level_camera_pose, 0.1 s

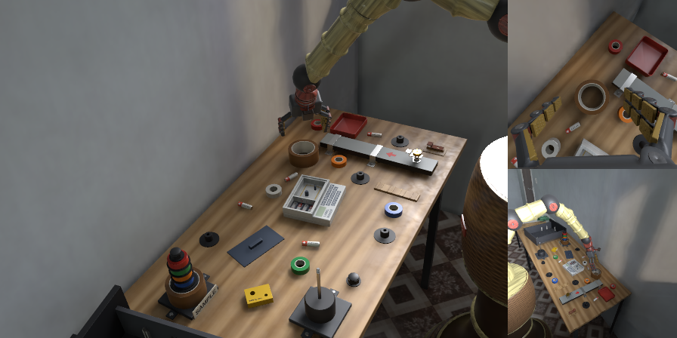R 55 956 1419, -6 91 41, 99 0 14, 124. Base. Camera 1082, -7 61 79, 99 11 0
R514739605494591541599500514124 B500500500

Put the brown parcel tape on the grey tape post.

R514741605
